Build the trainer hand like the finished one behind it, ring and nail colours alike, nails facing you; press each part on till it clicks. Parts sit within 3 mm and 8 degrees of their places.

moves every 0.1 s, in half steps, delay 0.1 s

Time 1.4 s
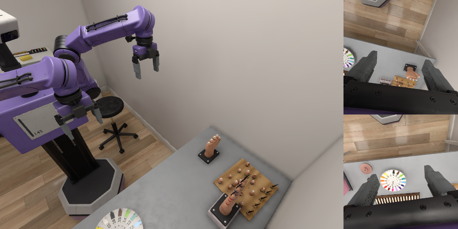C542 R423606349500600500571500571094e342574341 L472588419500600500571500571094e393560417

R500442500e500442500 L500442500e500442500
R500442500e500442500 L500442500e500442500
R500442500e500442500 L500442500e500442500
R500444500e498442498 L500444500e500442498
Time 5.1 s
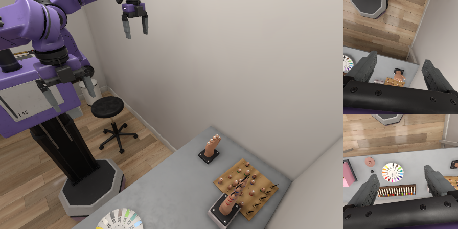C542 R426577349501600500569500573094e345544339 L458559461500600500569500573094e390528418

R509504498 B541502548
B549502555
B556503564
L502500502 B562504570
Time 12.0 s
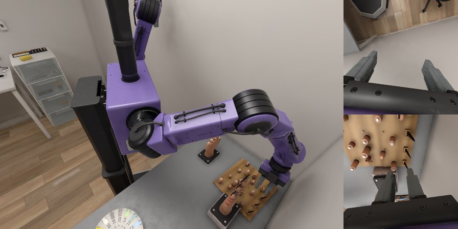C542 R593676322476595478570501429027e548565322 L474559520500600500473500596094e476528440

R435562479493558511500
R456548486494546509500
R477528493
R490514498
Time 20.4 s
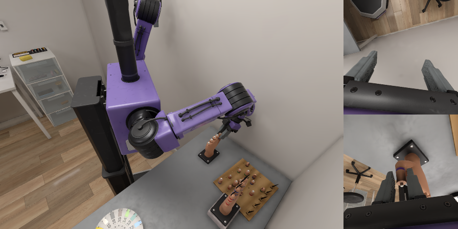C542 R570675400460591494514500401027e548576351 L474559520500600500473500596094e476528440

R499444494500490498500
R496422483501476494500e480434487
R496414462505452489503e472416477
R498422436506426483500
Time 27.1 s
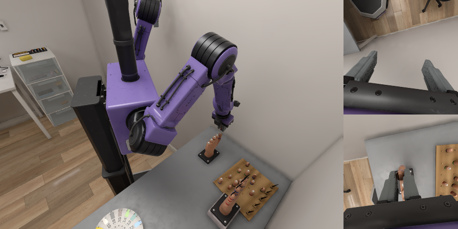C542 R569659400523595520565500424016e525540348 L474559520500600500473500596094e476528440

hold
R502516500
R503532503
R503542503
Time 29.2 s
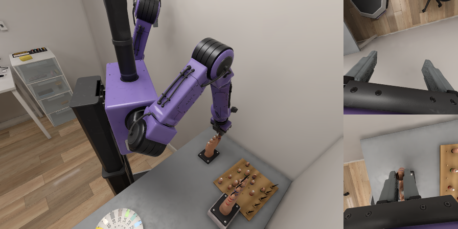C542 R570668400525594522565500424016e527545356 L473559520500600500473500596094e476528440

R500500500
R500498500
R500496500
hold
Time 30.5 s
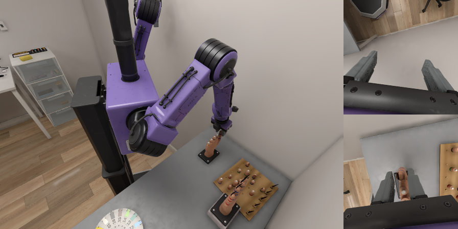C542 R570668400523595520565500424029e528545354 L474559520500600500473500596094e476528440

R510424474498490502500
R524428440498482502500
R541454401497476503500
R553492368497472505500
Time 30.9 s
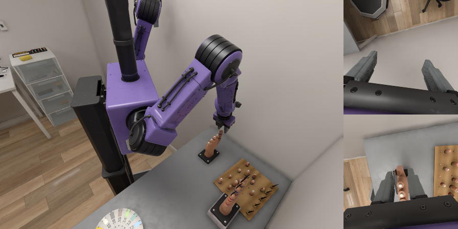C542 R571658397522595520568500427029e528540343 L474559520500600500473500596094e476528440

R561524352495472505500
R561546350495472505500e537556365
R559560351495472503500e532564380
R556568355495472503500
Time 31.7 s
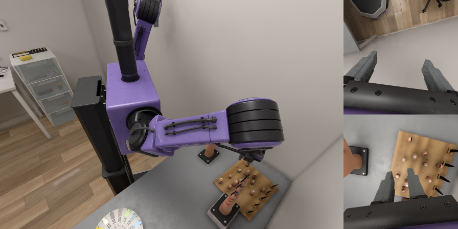C542 R589669353512597522587501450029e538557301 L474559520500600500473500596094e476528440

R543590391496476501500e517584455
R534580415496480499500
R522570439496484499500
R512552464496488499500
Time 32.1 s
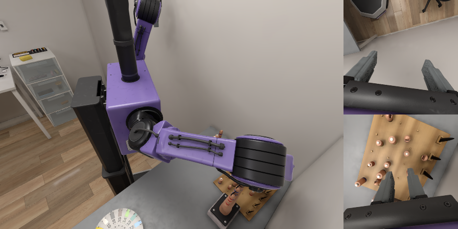C542 R596684335508598521593501462029e541571293 L474559520500600500473500596094e476528440

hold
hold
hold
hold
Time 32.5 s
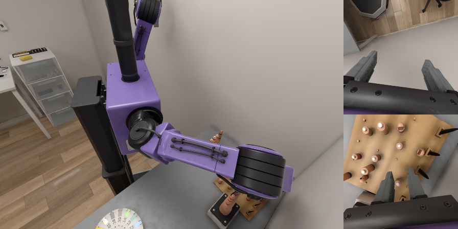C542 R598690330507598519594500467029e542577292 L474559520500600500473500596094e476528440

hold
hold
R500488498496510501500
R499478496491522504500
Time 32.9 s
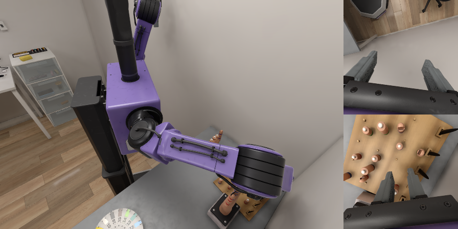C542 R598690331507598519594500467029e542576292 L474559520500600500473500596094e476528440

R496470491484538509500
R491470486479550512500
R484476482474562517500
R479486477473572520500e517464571
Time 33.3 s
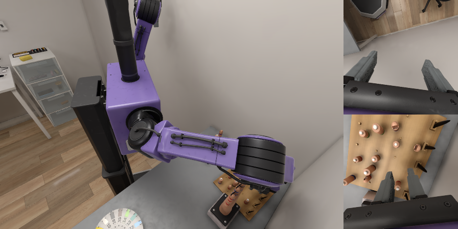C542 R597687329506599512588500453029e543571296 L474559520500600500473500596094e476528440

R473496475471578526500
R471504473473580529500
R469510474477574530500
R468516476484564527500
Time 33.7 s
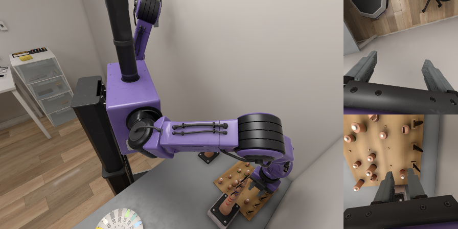C542 R593685326495600497562500422029e545567306 L474559520500600500473500596094e476528440

R470520477490546518500
R472524477495526511500
R481520483497512505500
hold
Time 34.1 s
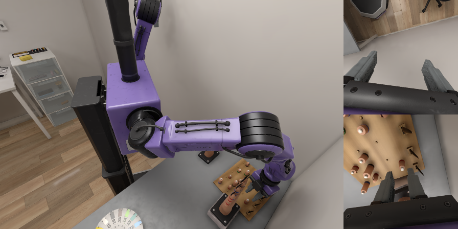C542 R589688322482598493537500407029e547570309 L474559520500600500473500596094e476528440

R497504497
hold
hold
hold
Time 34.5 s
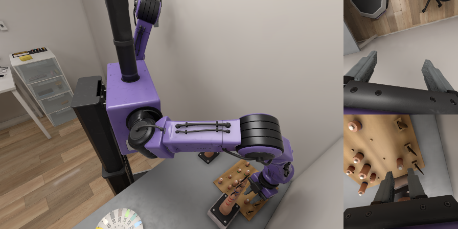C542 R587689321480598492535500406029e548571309 L474559520500600500473500596094e476528440

R500520500
R500540500
R500556500
R500556500e516540512
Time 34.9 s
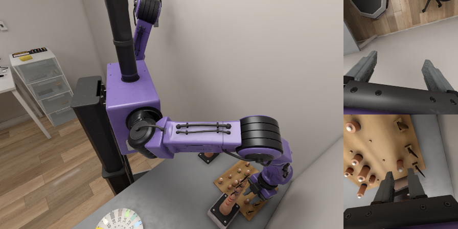C542 R587693321480598492535500406029e548572309 L474559520500600500473500596094e476528440

R502544500
R500528500
hold
R500506500
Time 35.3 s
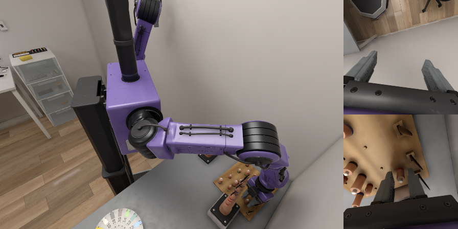C542 R588699321480598492535500406029e550578311 L474559520500600500473500596094e476528440

hold
R500502500500500500471
R500500500
hold
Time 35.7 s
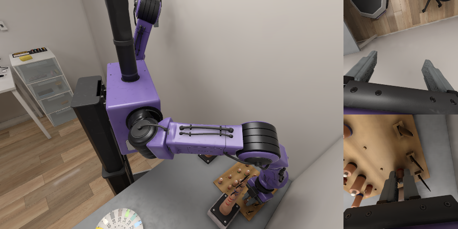C542 R588700321480598492535500406015e551579311 L474559520500600500473500596094e476528440

hold
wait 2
R500480500
R500458500
R500426500
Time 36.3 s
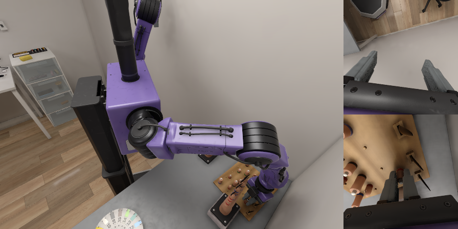C542 R588699321480598492535500406015e551579311 L474559520500600500473500596094e476528440

R497402503
R484386523500494500500e464410498
R468380548500488500500e457402511
R449388579500484500500e455402527
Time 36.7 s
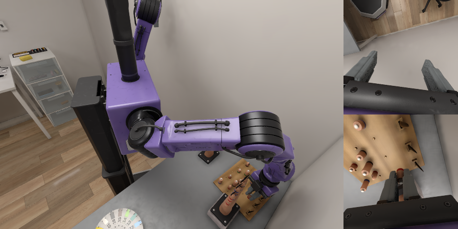C542 R587684322481598493536500407015e547568308 L474559520500600500473500596094e476528440

R436400600500482502500e457412537
R427414613500482502500e459422544
R423424620500482502500e462432549
R421432623500482502500e462440551
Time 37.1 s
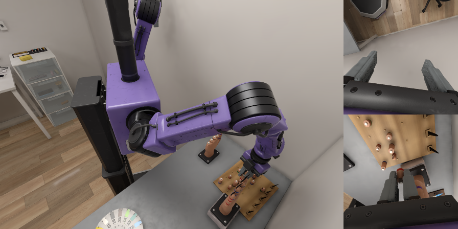C542 R578668337482598491545500411015e540554313 L474559520500600500473500596094e476528440

R420436625500482502500e463448553
R420442627500482502500e467456556
R417448629502482502500e468464558
R417456629502482500500
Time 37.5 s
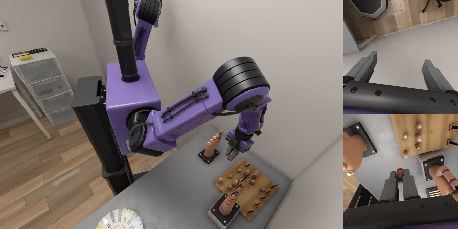C542 R565658357483598488553499416015e534545322 L474559520500600500473500596094e476528440

R420466627502482500500
R427484613502482500500
R439502595502484502500
R459520564502488502500
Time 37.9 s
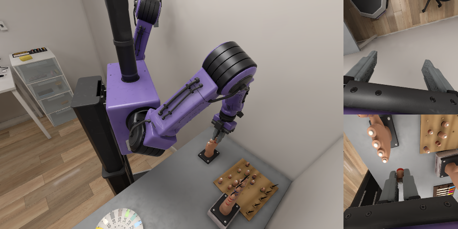C542 R553653376484598487562499421015e530541331 L474559520500600500473500596094e476529440

R477528538
R492524517500496500500
Re503504515
hold
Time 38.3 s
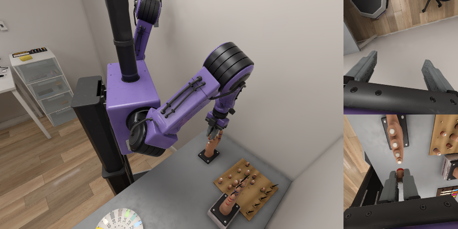C542 R549657382484598486565500424015e531543337 L474559520500600500473500596094e476529440

R498502500
hold
hold
R502516500
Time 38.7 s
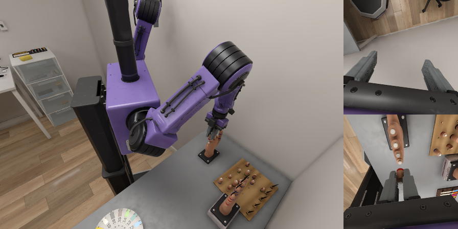C542 R549657382484598486565500424015e531543339 L474559520500600500473500596094e476528440

R502532500
R502540500
R500538500
R500528500
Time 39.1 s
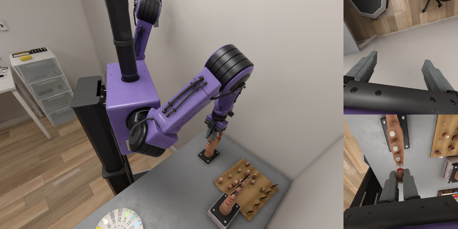C542 R549662382484598486565500424015e533545340 L474559520500600500473500596094e476528440

R500522500
R500518500
R500516500
R500512500
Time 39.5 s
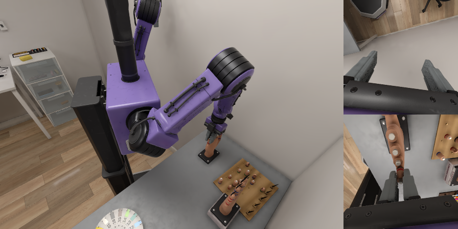C542 R549666382484598486565500424015e535547342 L474559520500600500473500596094e476528440

hold
hold
R498510498
R499518496
R497522495
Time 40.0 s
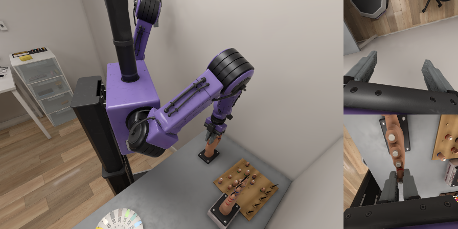C542 R549666382484598486565500424015e535548342 L474559520500600500473500596094e476528440

R497524493
hold
R497522495
R499514496e500504508
R498506498e497498505
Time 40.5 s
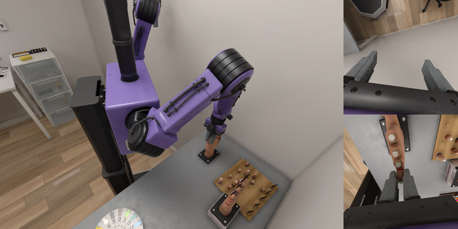C542 R549667382485598486565500424015e536548342 L473559520500600500473500596094e476528440

R500500500e497496503
R500498500e498496502
Re498498500
hold
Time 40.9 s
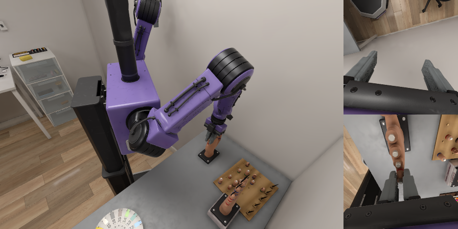C542 R549667382484598486565500424015e535548342 L474559520500600500473500596094e476528440

hold
hold
hold
R500498500500500500513
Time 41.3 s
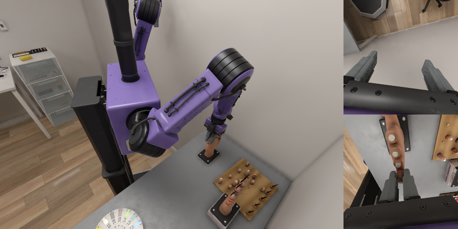C542 R549667382484598486565500424015e535548342 L474559520500600500473500596094e476529440

hold
R500498500
hold
R500488500
R500468500
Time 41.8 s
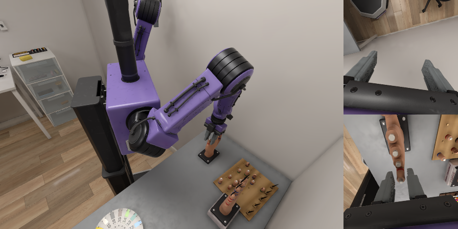C542 R549666383484598486565500424028e535547342 L474559520500600500473500596094e476529440

R501440496
R503416488502500498500e463452457
R513428462505500495500
R526476422509500490500
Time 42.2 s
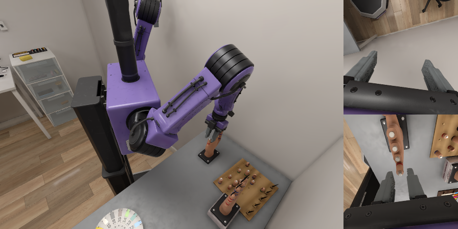C542 R550659382485598486565500424028e532544339 L474559520500600500473500596094e476528440

R538536390511500488500
R543580372511500486500e517516436
R543606374511500488500e532530452
R540618380511500488500e540542468
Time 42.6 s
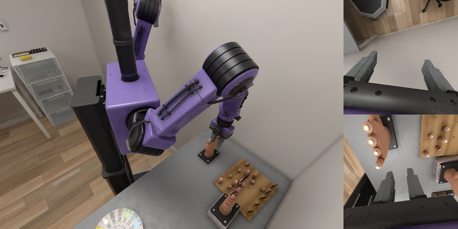C542 R554659368490599492565500424028e530541327 L474559520500600500473500596094e476528440

R534620395509500488500e548552480
R527616410509500490500e549558491
R521602433507500489500e547556502
R515586454e540550513
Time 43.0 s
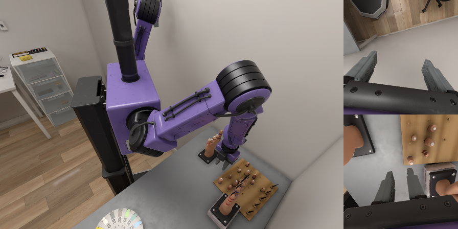C542 R560677351496600497565501424028e537548323 L474559520500600500473500596094e476528440

R510560474503500495500e529536519
R505534489e517522516
R501514496e506508510
Re501502504
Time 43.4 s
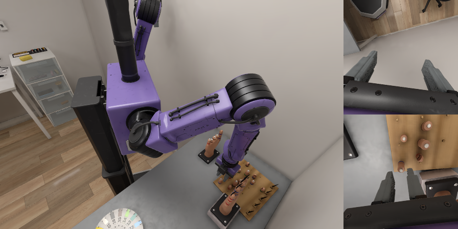C542 R562689345499600500565500424028e542555324 L474559520500600500473500596094e476528440

hold
hold
R502524500
R504546501
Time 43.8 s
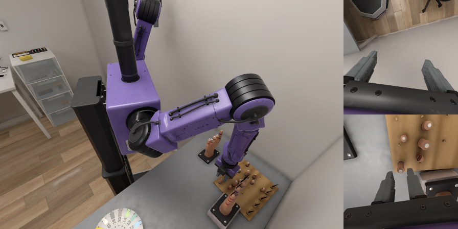C542 R562689345500600500565500424028e543555325 L474559520500600500473500596094e476529440

R503564503
R503564503
R502548500
R500532500
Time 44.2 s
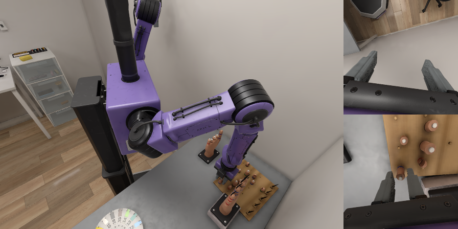C542 R563697345499600500565500424028e546562328 L474559520500600500473500596094e476528440

R500516498500500498500
hold
R500502500
R500500500500500500472
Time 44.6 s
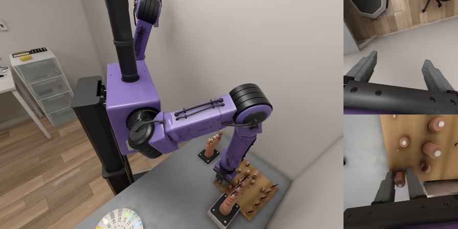C542 R563701345500600500565500424028e548565331 L474559520500600500473500596094e476528440

hold
hold
hold
hold
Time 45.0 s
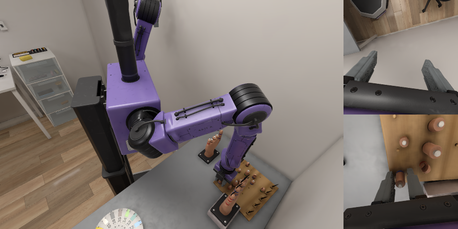C542 R563701345500600500565500424028e548565331 L474559520500600500473500596094e476529440

hold
hold
hold
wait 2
R500482502
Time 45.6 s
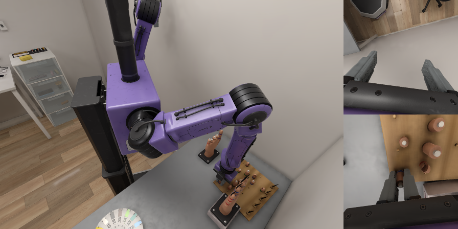C542 R563701345500600500565500424016e548565331 L474559520500600500473500596094e476528440

R499462504
R496434516
R491414531
R488398553
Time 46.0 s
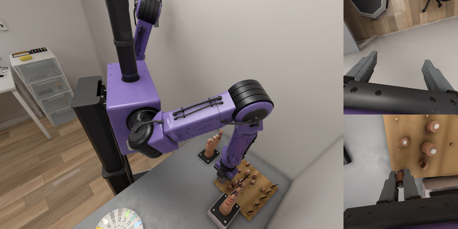C542 R563695346500600500565500424016e546561329 L474559520500600500473500596094e476529440

R484388568e446422494
R483384584
R479386592
R478388597
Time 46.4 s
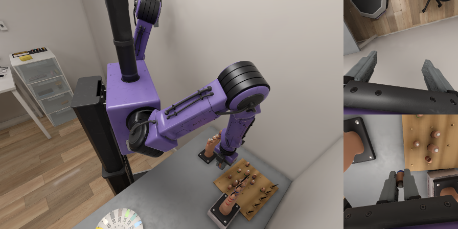C542 R561678357500600500565500424016e538549327 L474559520500600500473500596094e476528440

R477394599
R476400603
R478410606e463468526
R479432600
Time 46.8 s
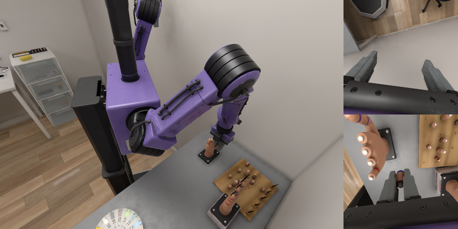C542 R557661372500600500565500424016e530541328 L474559520500600500473500596094e476528440

R480458588
R486490560
R492514535
hold
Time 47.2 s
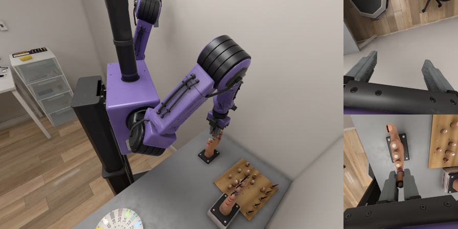C542 R554655385500600499565500424016e527539334 L474559520500600500473500596094e476528440

R499514504
hold
hold
hold
